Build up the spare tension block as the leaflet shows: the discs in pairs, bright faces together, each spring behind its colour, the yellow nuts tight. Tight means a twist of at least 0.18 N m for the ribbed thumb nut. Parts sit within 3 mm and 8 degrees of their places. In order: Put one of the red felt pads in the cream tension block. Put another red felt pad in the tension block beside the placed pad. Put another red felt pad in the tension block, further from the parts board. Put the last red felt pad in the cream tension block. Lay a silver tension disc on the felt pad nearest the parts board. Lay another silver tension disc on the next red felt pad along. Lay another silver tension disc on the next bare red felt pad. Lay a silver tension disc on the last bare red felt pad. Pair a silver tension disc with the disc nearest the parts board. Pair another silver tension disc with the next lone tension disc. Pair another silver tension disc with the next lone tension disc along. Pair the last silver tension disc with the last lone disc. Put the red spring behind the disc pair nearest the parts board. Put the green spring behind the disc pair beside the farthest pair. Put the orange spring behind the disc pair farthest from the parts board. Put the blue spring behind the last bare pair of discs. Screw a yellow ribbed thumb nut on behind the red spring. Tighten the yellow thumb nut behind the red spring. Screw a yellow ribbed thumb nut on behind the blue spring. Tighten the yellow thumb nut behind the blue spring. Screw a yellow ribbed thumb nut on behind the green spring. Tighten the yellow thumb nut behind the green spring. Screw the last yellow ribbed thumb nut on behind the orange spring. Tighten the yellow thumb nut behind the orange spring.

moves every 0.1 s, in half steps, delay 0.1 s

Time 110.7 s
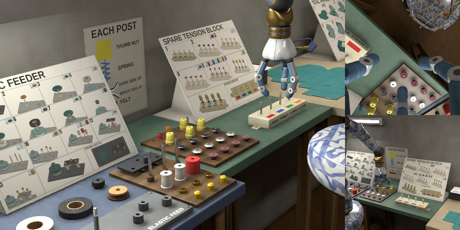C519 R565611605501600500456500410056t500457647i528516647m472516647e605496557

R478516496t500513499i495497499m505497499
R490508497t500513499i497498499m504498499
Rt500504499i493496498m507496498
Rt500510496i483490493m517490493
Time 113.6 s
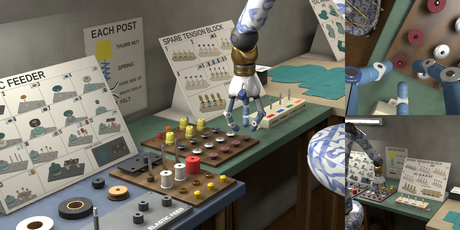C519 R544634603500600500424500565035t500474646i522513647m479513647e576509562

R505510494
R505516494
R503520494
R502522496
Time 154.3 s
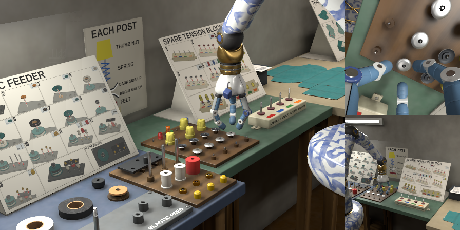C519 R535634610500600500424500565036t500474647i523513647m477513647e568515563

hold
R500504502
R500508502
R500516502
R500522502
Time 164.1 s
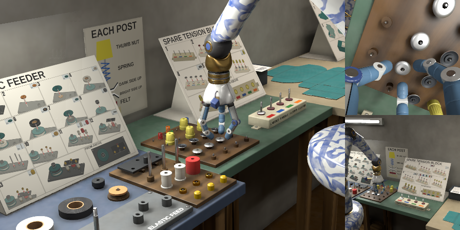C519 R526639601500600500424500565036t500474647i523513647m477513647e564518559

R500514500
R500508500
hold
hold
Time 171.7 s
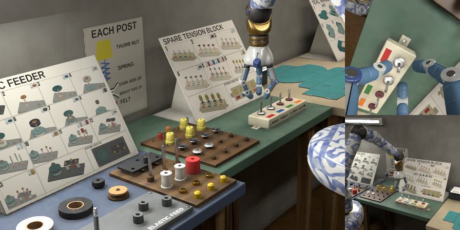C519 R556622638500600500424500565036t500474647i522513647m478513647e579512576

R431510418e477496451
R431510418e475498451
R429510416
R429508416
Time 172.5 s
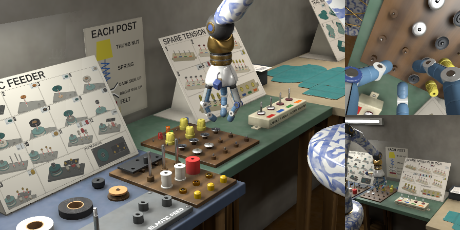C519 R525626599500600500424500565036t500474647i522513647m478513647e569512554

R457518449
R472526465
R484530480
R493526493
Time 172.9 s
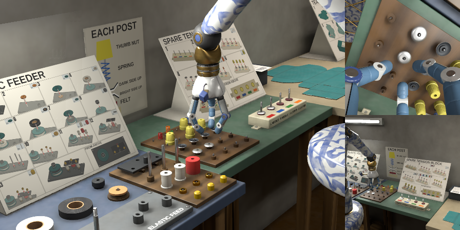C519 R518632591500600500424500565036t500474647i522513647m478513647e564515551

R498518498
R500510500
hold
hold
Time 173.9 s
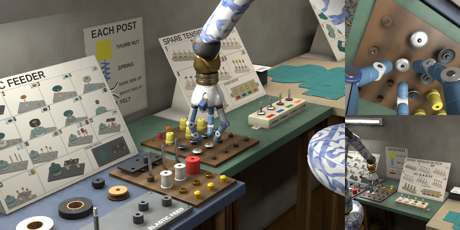C519 R518637591500600500424500565036t500474647i522513647m478513647e562518553

R500518498
R500512498
R500508500
hold
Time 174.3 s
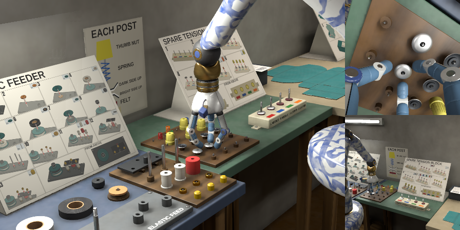C519 R518641591500600500424500565036t500474647i522513647m478513647e560520553

hold
hold
Rt500505500i496497500m505497500
hold
Rt500505500i496497500
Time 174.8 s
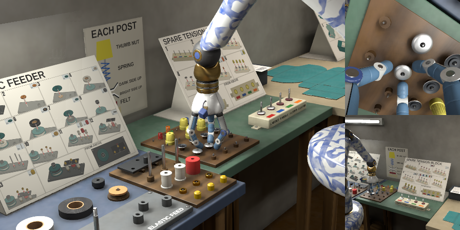C519 R518641591500600500424500565029t500477647i520511647m481511647e560520554

Rt500505500i495498500m505497500
Rt500505500i495498500m505497500
Rt500501500i499500500m501499500
Rt500503498i495497497m505497497
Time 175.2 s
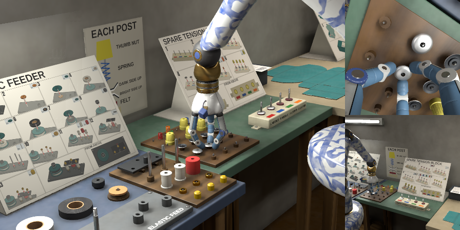C519 R518641591500600500424500565024t500480647i518510648m483510648e560520554

Rt500504497i494496496m506496496
R500498500
R500490500m506497497
R502480500
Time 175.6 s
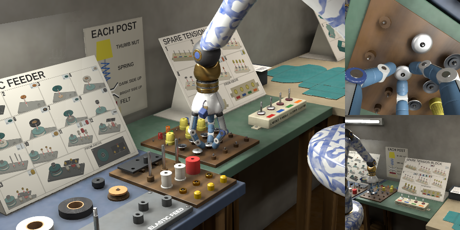C519 R518640591500600500424500565023t500480646i517509646m484509646e561519553

R502470500i495497498m506498498
R504458504t500504499
R509448513
R523450527e527476497
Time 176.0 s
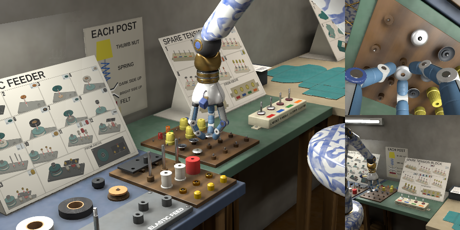C519 R519631592500600500424500565023t500480646i518509646m484510647e565515552

R539456545
R550466560
R560476571
R566484578
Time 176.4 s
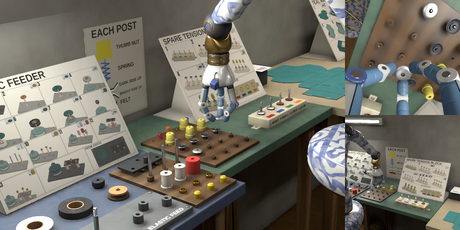C519 R529624604500600500424500565023t500480646i518509646m484510647e571511557

R567488580
R565488580
R565488580
R568488578
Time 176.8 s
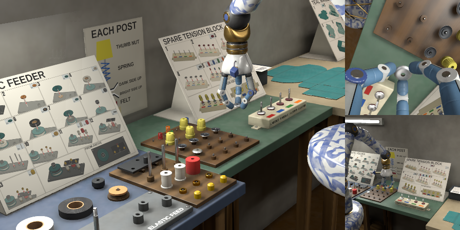C519 R544621622500600499424500565023t500480646i518509646m484510647e576510566

R567488580
R566488578
R565488580
R566488578e511514542
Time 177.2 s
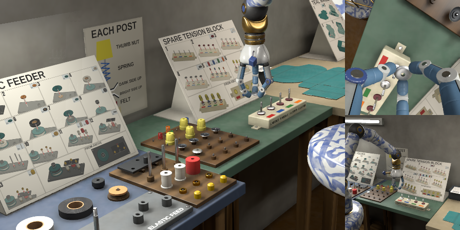C519 R558619639500600500424500565023t500480646i518509646m484510647e580511575

R565488580e511518544
R562488575
R560490571
R553494562
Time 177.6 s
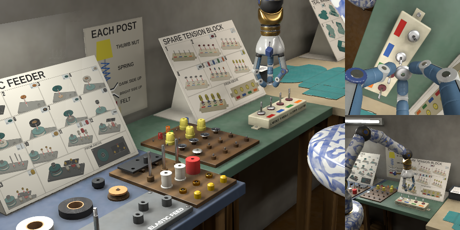C519 R572616656500600499424500565023t500480646i518509646m484510647e584515585

R544500553
R534510540
R521522525
R509526511
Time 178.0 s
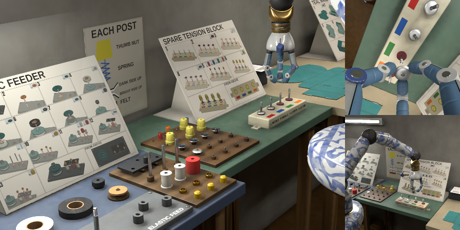C519 R580618665500600499424500565023t500480646i518509646m484510647e586520593

R504522504
R500512500
R500504500
hold
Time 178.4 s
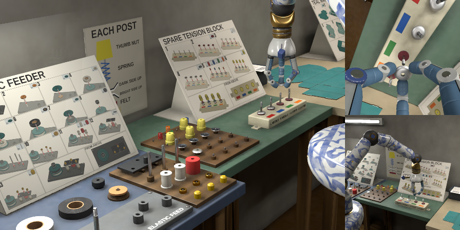C519 R580621666500600500424500565023t500480646i518509646m484510647e586521594

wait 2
R498502498
R498506498
R498512500
R500518500
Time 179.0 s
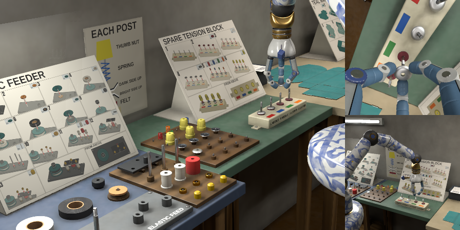C519 R580622666500600500424500565023t500480646i518509646m484510647e585522594

R500520500
R500520500
R502516500
R502512500i494498498m505496497
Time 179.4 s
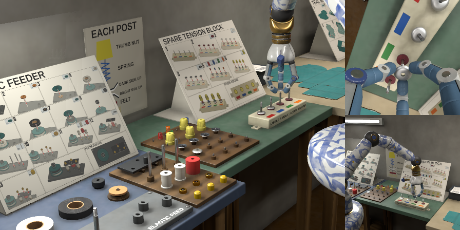C519 R580627666500600500424500565023t500480646i518509646m484510647e585523596

R500508498
R500508500
R500514500
R500518500i496497498m504499498
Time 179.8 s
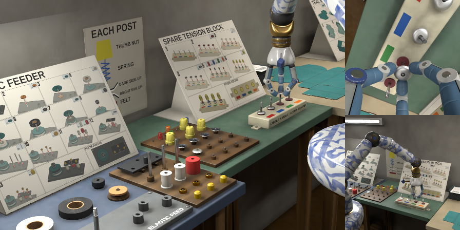C519 R580629666500600500424500565023t500480646i517510646m484509646e585524597

R500520500t500503499m504500499
R500520500
R500520500
R500518500
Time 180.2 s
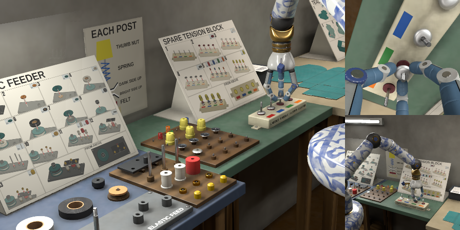C519 R580634666500600500424500565023t500481646i518510647m484509646e584526598

R500512500
R500508500
hold
hold
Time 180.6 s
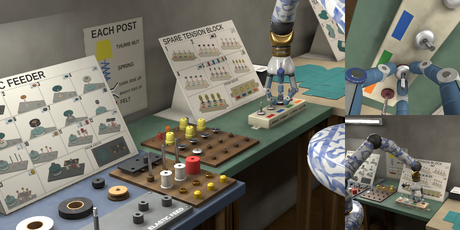C519 R580636666500600500424500565023t500481646i518510646m484509646e584527599

R500500500i496497499
R500498500t500501500i499499500m501500500
R500494500t500499500i501500500m499500500
R500486500t500498500i501501500m499501500
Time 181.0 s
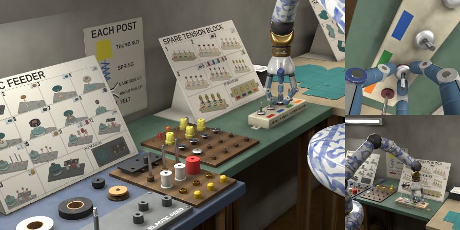C519 R580636666500600500424500565024t500480647i519510647m483509647e584527599

R500476500t500498500i502501500m498501500
R500468500t500497500m498502500
R500458500t500495500i504502500m495503500e500484484
R496452496i503502500e498480480
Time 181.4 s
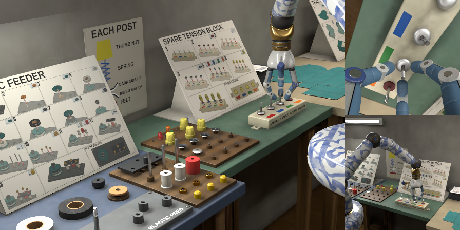C519 R580629666500600500424500565030t500477647i521511647m481511647e585524596

R484454482
R470462462
R456478447
R443492433
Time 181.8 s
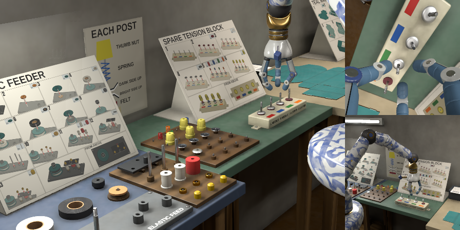C519 R575621660500600501424500565036t500474647i523513647m478513647e584519591

R436502424
R433506418
R429508416
R429506416
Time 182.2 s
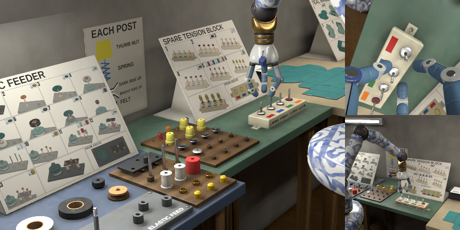C519 R559622641500600501424500565036t500474647i523513647m478513647e579513577

R429506416
R429508414e478494449
R429508416e476498449
R429506416
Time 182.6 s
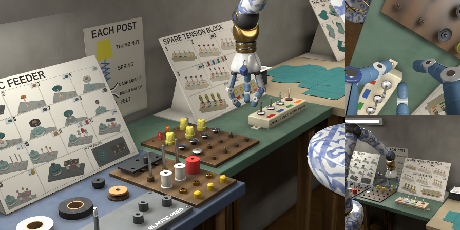C519 R544624622500600500424500565036t500474647i523513647m478513647e574511565

R429506416
R429508416
R429508416
R429508416
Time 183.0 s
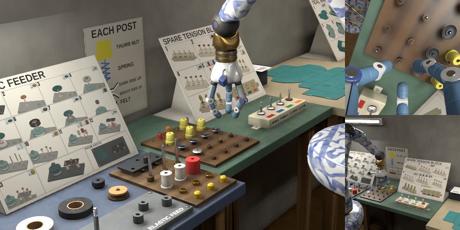C519 R528625603500600500424500565036t500474647i523513647m478513647e570512556

R431508420
R436508424
R445510433
R454514444
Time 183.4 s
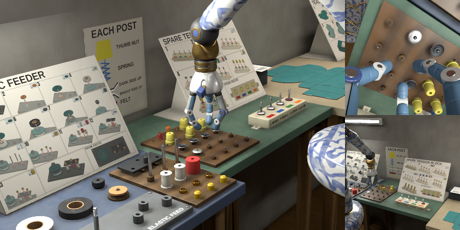C519 R514627586500600500424500565036t500474647i523513647m478513647e565514548

R468524464
R482530480
R493528491
R498520498
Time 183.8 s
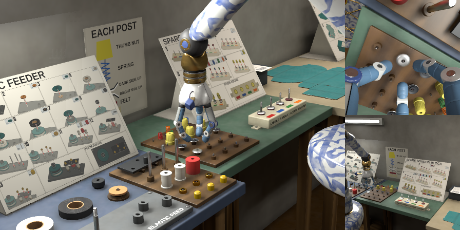C519 R509633581500600500424501565036t500474647i523513647m478513647e561518546

hold
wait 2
R500500500
hold
R500504500
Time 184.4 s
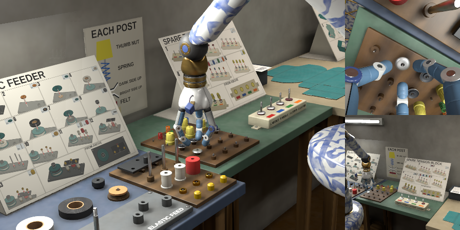C519 R509634581500600499424500565036t500474647i523513647m478513647e561519546

R502510500
R502518500
R500524500
R500524500e487514494
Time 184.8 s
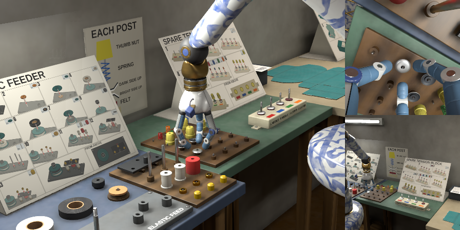C519 R509638581500600499424500565036t500474647i523513647m478513647e559520547

R500520500e489512495
R500514498e494506499
R500508500
hold
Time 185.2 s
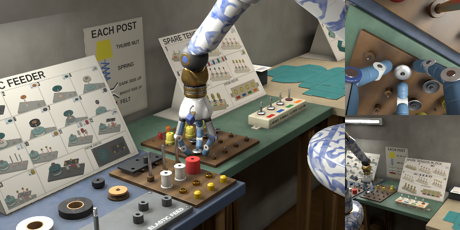C519 R509641581500600499424500565036t500474647i523513647m478513647e557522547

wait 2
Rt500505500i495497500m504497500
hold
Rt500505500i495497500m504498500
Rt500505500i495497500m505498500
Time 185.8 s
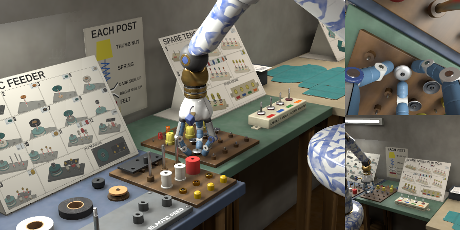C519 R509641581500600499424500565030t500477647i520511647m480511647e557522547

Rt500505500i495497500m505498500
Rt500501500i499499500m505497500
Rt500503498i495497497m503498498
Rt500505497i492496495m506497496
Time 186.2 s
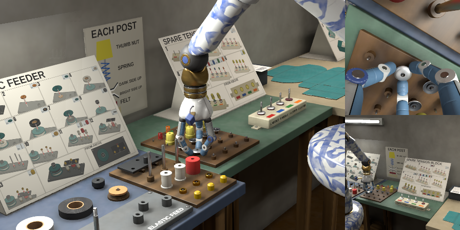C519 R509641581500600499424500565024t500480647i518510648m483510648e557522547

R500498500i492496496
R500490500i493497497
R502478500
R502466502
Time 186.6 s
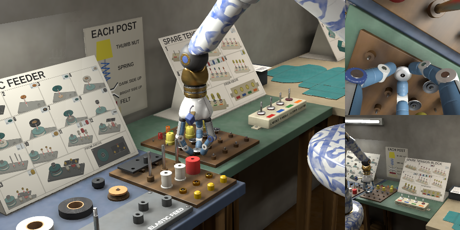C519 R509640581500600499424500565023t500481646i516510647m483510646e558521546

R505456507
R511448513
R525450529
R543456549
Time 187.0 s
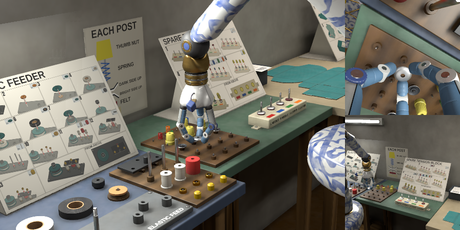C519 R511630583500600500424500565023t500481646i516510647m483510646e564515547

R553468564
R562480575
R567488580
R569490582i494496498m506497498
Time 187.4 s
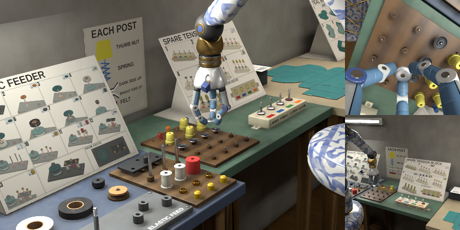C519 R523624598500600500424500565023t500481646i516510647m483510646e570511554

R567490580
R569490580
R569490580e514500536
R567490582
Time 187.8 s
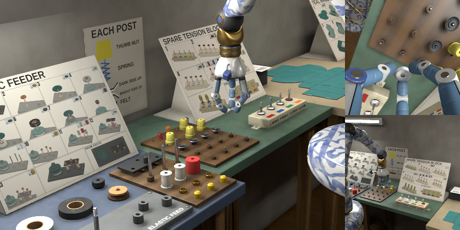C519 R539622616500600500424500565023t500481646i517510647m483510646e575510563

R567490582
R567490582
R567490580
R567490580
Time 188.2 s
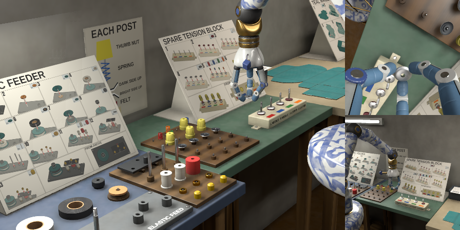C519 R553620634500600500424500565023t500481646i517510647m483510646e579511573

R569490582
R567490582
R567490582
R569490582
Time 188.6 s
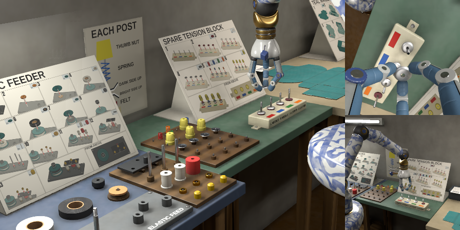C519 R568617652500600499424500565023t500481646i517510647m483510646e583515584

R566490578e516528550
R562492575
R555496567
R548502556
